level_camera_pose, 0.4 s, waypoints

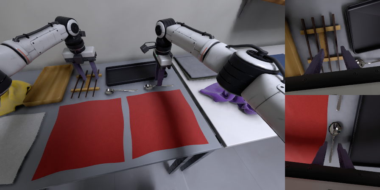R 86 416 477, 0 100 0, -18 0 98, 34. L -285 410 502, -2 100 9, 99 1 13, 56. Base. Head 0 48. Camera 468, 0 74 67, 100 0 0
R521604369500600500482500598034 L429603376498600509599501513056 B500500500 E500500

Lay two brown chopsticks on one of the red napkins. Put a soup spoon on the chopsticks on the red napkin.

R522613369 L429612376
